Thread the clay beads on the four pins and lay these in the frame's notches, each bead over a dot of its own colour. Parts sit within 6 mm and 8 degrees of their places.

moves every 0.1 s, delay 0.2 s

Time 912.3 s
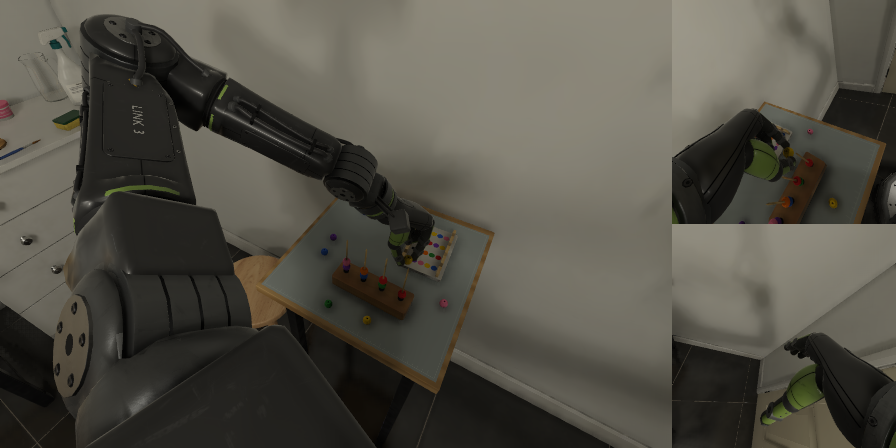C547 R628563247499600499579501562096t515488623i521606624m504606625r487607622l472604602e612552165 L535620346506599486408500460006t515469624i516441626m506456569r490459561l479460556e442538350 E551546

L501502495500500497500i500503499
L501502494499500496500t501494499i501505499
L500503496m500500499r500500499l501500499
L500503498500500499500t500494499m500500498r500500498
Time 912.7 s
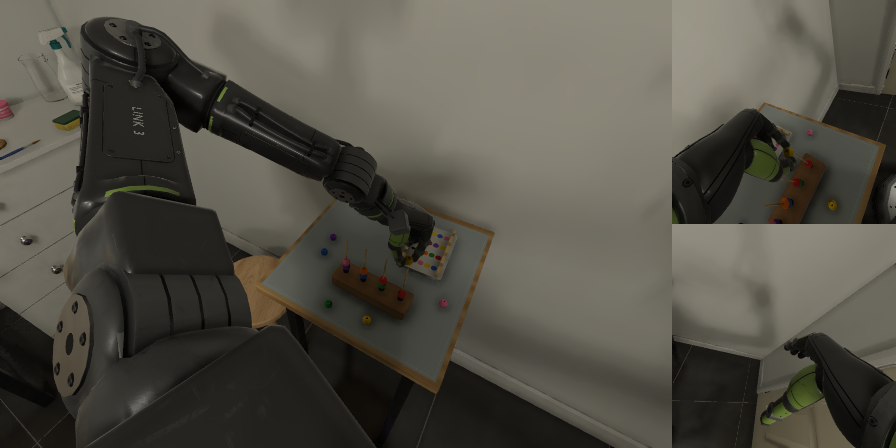C547 R628564247499600499579501562096t515488623i521606624m504606625r487607622l472604602e612552165 L535621345508599486408502460007t515470625i516440626m507456571r490459563l478460557e441540350 E551546

L500503499t500495499l500500498
L500504499t500496499l500500499
L499505499t500497499i500504499
L499508499i500503499m500500501r500500501l500500501
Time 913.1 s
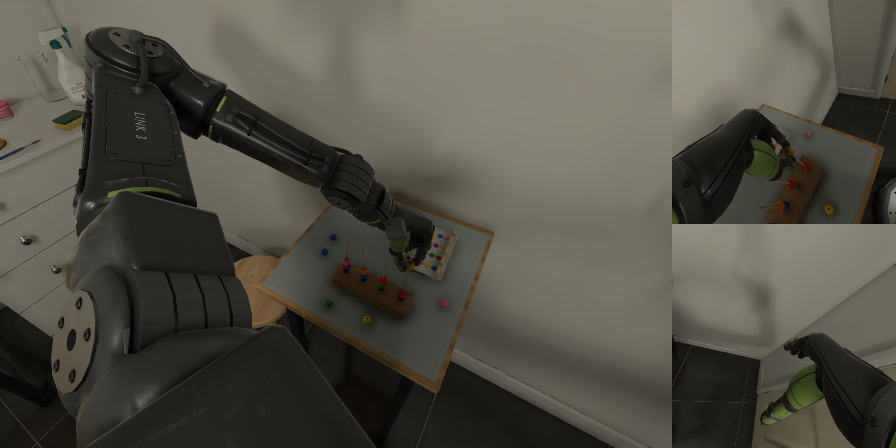C547 R628563247499600499579501562096t515488623i521606624m504606625r487607622l472604602e612552165 L536623344510598485408504460006t515469625i516441626m507456569r490459562l479460556e441542351 E551546

L500513500t500497499
L500518500t500498499i500502499m500500502r500500502l500500502
L499522499e510508505
L499524499e512509505
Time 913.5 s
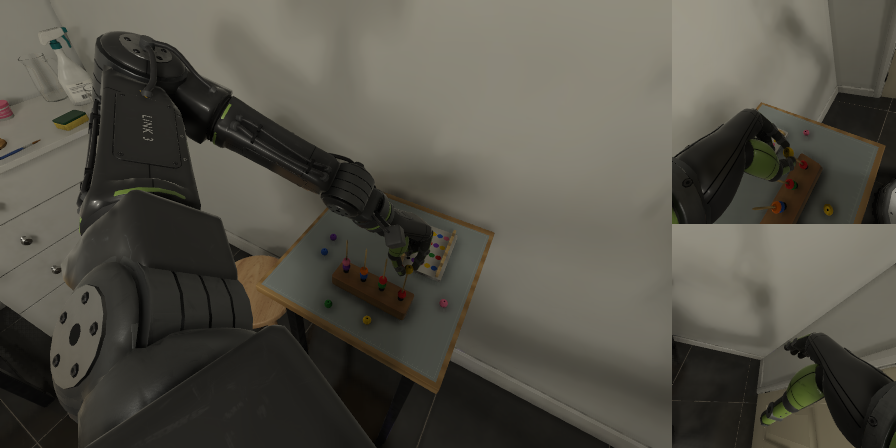C547 R628563247499600499579501562096t515488623i521606624m504606625r487607622l472604602e612552165 L536627344510598485408503460006t515469624i516441626m507456570r490459562l478460556e443543351 E551546

L500524499t501494499i501505499e513510505
L500521499m500500499r500500499l501500499e514506505
L500516499t501494499i501506499m500500497r500499498l501500498e516498505
L499509499t500495499r500500497e514496503
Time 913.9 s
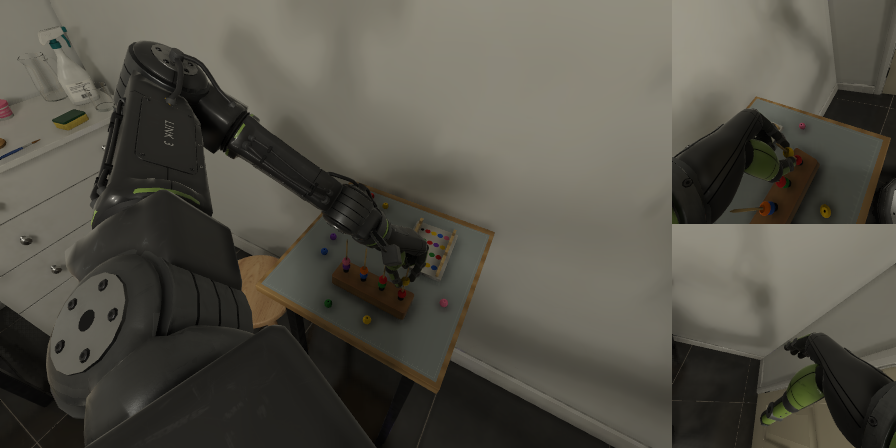C547 R628563247499600499579501562096t515488623i521606624m504606625r487607622l472604602e612552166 L536638344510598485408503460006t515469624i516441626m507456571r490459564l478460557e449547354 E551546

L499504499r500500498e507499502
Ll500500499e501501501
Li500505498
Lt500496499i500503499
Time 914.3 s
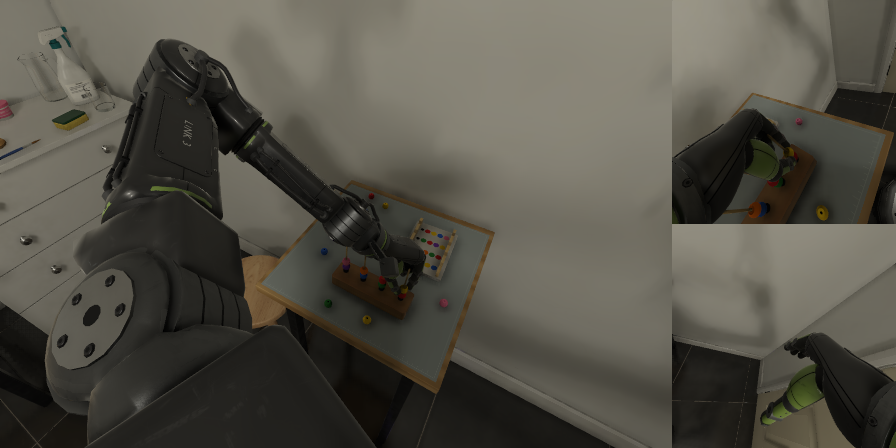C547 R628564247499600499579501562096t515488623i521606624m504606625r487607622l472604602e612552165 L536643344510598485408503460006t515469624i516441626m507456569r491459561l479460555e452547355 E551546

Lt501497499m500500501r499500501l500500501
Li500502499
Lt500499500i500501500r500500501
L499497499t500501500i500499500m500500499r501500499l500500499e504495500
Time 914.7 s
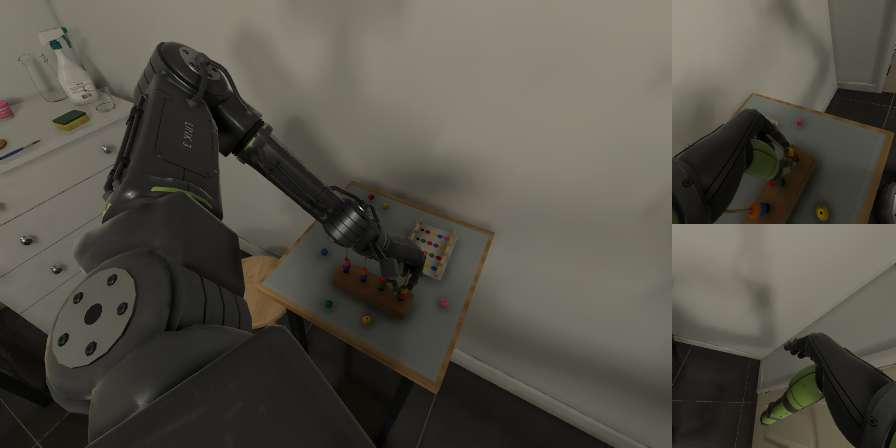C547 R628564247499600499579501562096t515488623i521606624m504606625r487607622l472604602e612552165 L536643344510598485408504460006t515469624i516441626m507456569r490459561l479460555e452547355 E551546

L499491499t500503500i500498500e505487499
L500482500t500505500i500496500r500500499e504482497
L500470500t500507500i500491500m500500502r500500502l500500501e500471494
L499460499t500503500m500501503e500460490
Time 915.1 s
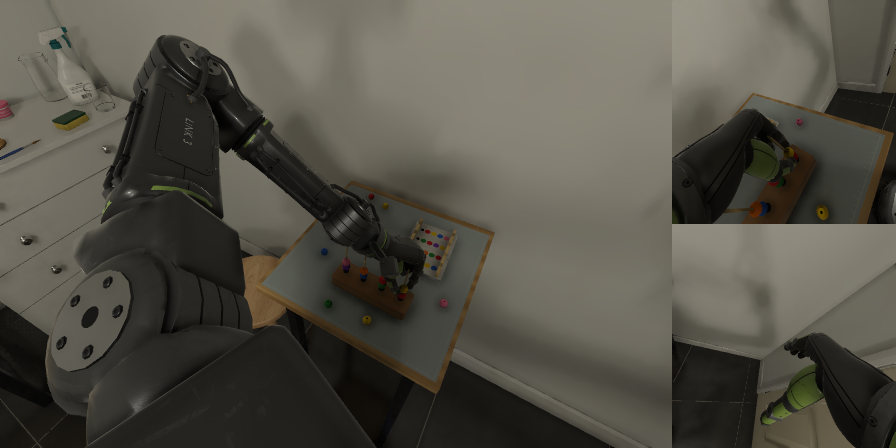C547 R628563247499600499579501562096t515488623i521606624m504606625r487607622l472604602e612552165 L536640344510598485408504460009t515471624i516439626m507456569r491459561l478460555e453542354 E551546

L495457499500499500500m500501504r500501503l500500503
L490461499500498501500m500500502r499500502l500500502
L481472499500496501500m499500502r499500503l501501503
L471485499500495501500l500500501
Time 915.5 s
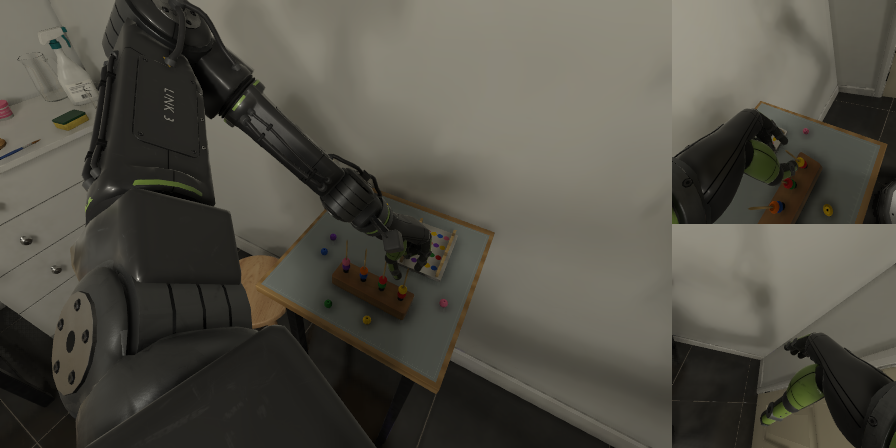C547 R628563247499600499579501562096t515488623i521606624m504606625r487607622l472604602e612552165 L535624344511598485409504459017t515476624i516431626m507457572r491460563l478460557e450525348 E551546

L462500499500493501500m500500502l500500501
L456511500500492501500l500500501
L456520499500491501500
L458527498500491502500
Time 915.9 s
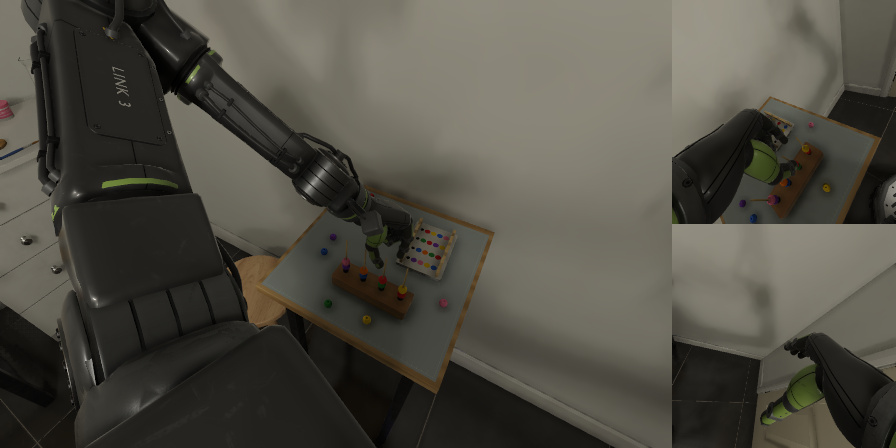C547 R628563247499600499579501562096t515488623i521606624m504606625r487607622l472604602e612552166 L521620344511598486413503451017t515475624i516430626m506457574r490460566l478460559e435524342 E551546

L461532498500491502500
L465536498500491502500e482524495
L471539497500491502500
L476540498500492502500
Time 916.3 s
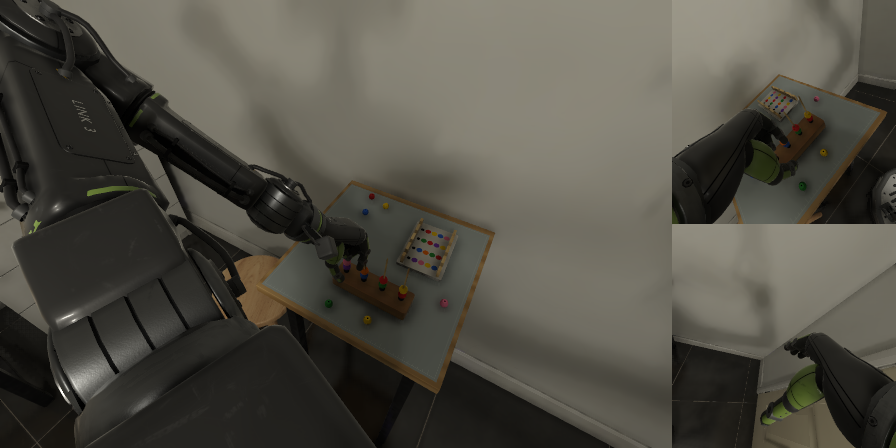C547 R628563247499600499579501562096t515488623i521606624m504606625r487607622l472604602e613552166 L505632344512598487420502440017t515475624i516430626m507457574r490460566l478461560e423535338 E551546

L484535498500494502500
L491528499
L496516499501499501500
L499505499
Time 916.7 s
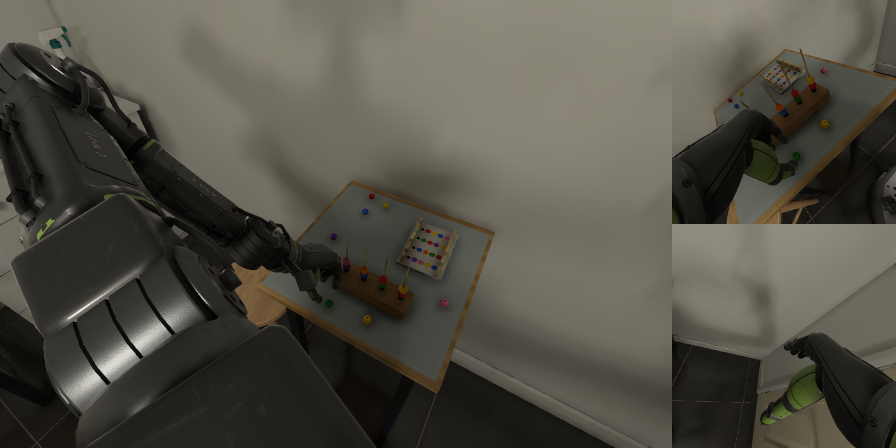C547 R628563247499600499579501562096t515488623i521606624m504606625r487607622l472604602e613552166 L496649343511599488427500432017t515475624i516430626m507457574r490460566l478461560e421546340 E551546

hold
hold
L503503501
L505508503
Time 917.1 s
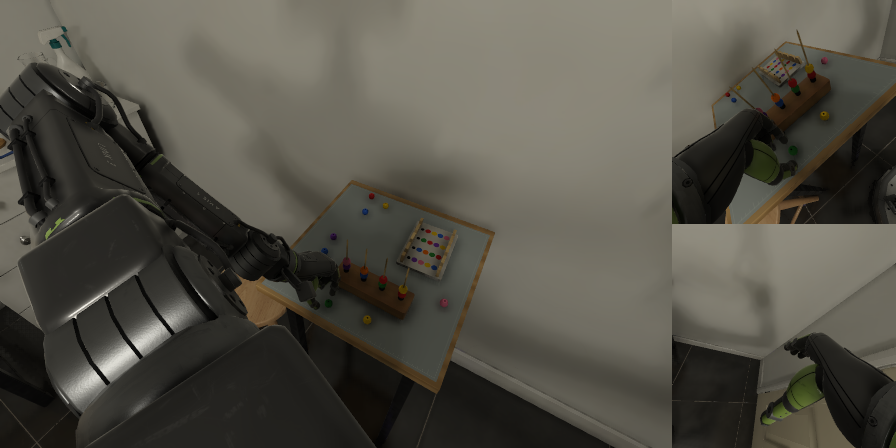C547 R628563247499600499579501562096t515488623i521606624m504606625r487607622l472604602e613552166 L496651344510599489427500431017t515475624i516430626m507457574r490460566l478461560e421548340 E551546

L504511502
L502512501
L501510500
L500507500
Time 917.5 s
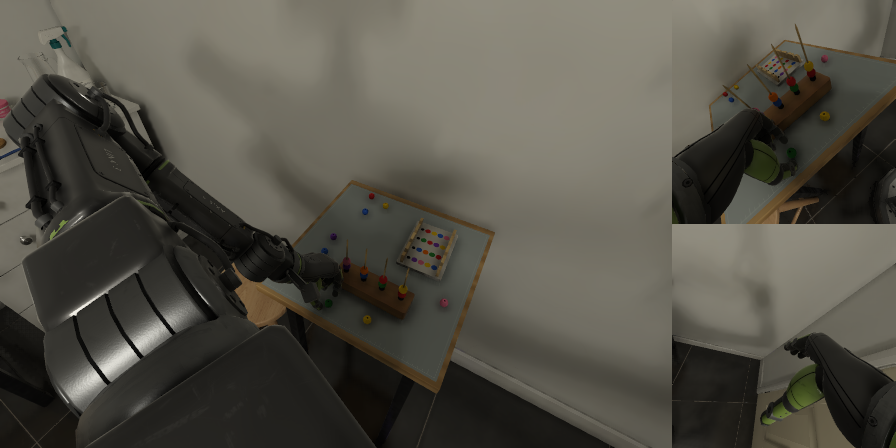C547 R628563247499600499579501562096t515488623i521606624m504606625r487607622l472604602e613552166 L497655345510599489427500431017t515475624i516430626m507457574r490460566l478461560e422553341 E551546

hold
Li499500500
hold
Li499501499
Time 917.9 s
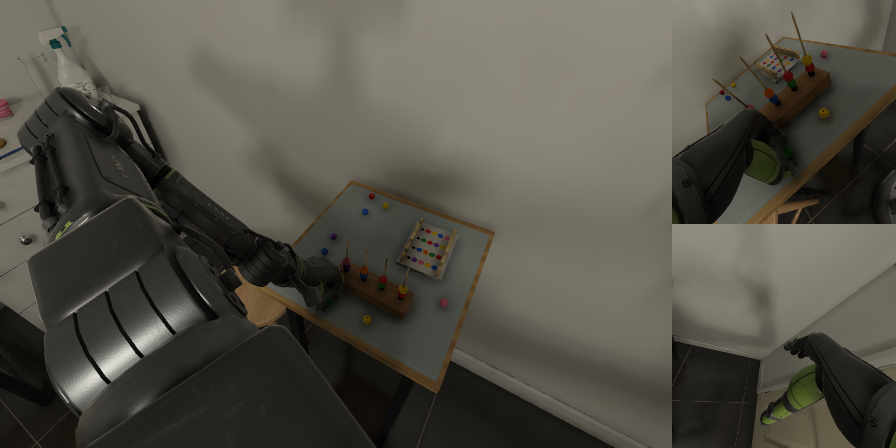C547 R628563247499600499579501562096t515488623i521606624m504606625r487607622l472604602e613552166 L498658345511599489427500431017t515475624i515431626m507457574r490460566l478461560e422555342 E551546

Lt500495500i500507500
Li500506500
L500500500i500505500
Lt500496500i501506500
Lt500496500
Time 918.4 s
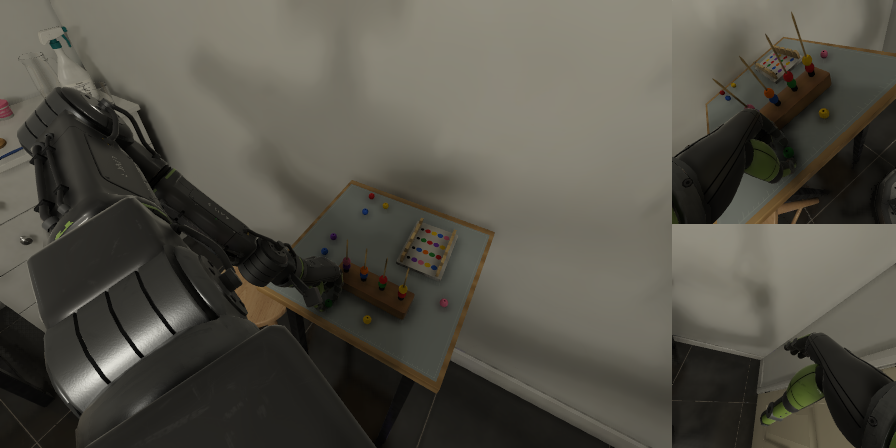C547 R628563247499600499579501562096t515488623i521606624m504606625r487607622l472604602e613552166 L498658345510599489427500431011t515471624i515435626m507457574r490460566l478461560e422555342 E551546

Lt500497499i501506498m500500499
L499501498t500492498i501510497m500500498r500500498l501500498
Lt500495498i501507498
Lt500498500i500501501m500501500r500500499l500500499
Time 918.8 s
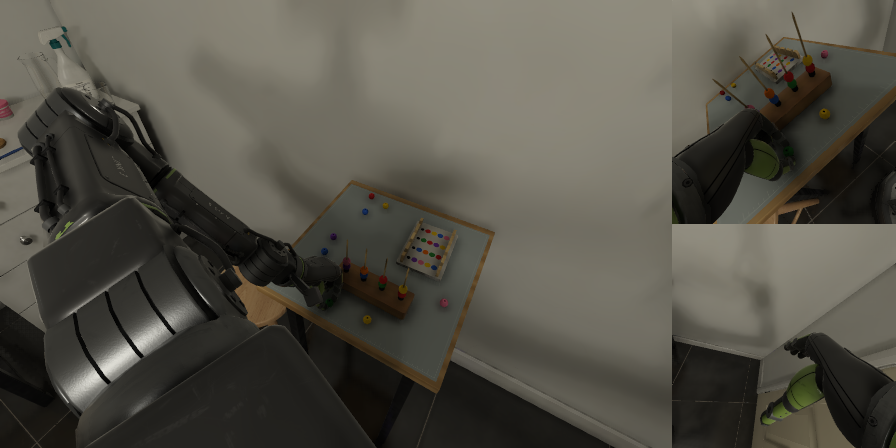C547 R628563247499600499579501562096t515488623i521606624m504606625r487607622l472604602e613552166 L498658345510599489427500431006t515468624i516439625m507457574r490460566l478461560e422555342 E551546

Lt500502501i500497501m500500502r500500501l499500501
Lt500503501i499494501
Lt500505500i499492500l500500501
Lt500509500i499489500r500500501
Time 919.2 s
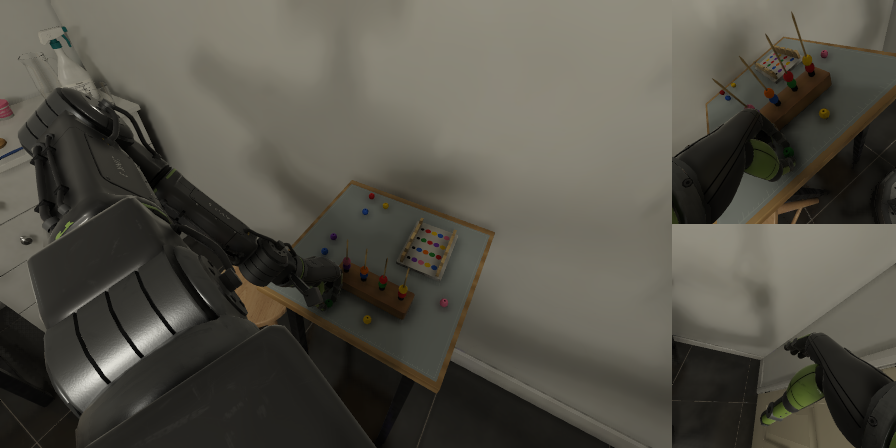C547 R628563247499600499579501562096t515488623i521606624m504606625r487607622l472604602e613552166 L498658345510599489427500431007t515470625i516439626m507457575r490460565l478461559e423555342 E551546

Lt500509499i499489499
Lt500508500m500500499l501500500
Lt500505500
Lt500501500i500499500
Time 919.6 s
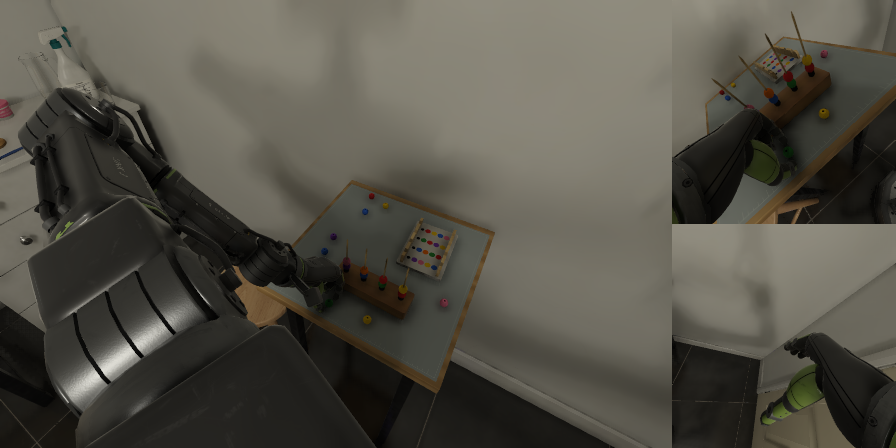C547 R628563247499600499579501562096t515488623i521606624m504606625r487607622l472604602e613552166 L498658345510599489427500431020t515477624i515429625m507457575r490460566l478461559e422555342 E551546

Lt500495500i501503500r500500499
L499501499t500490499i501508499m500500497r500500497l500500498
Lt501487498i501511498l501500497
L499501499m500500497r500500497
L500501499500500499500t501492498i501506499m500500497r500500497l501499498
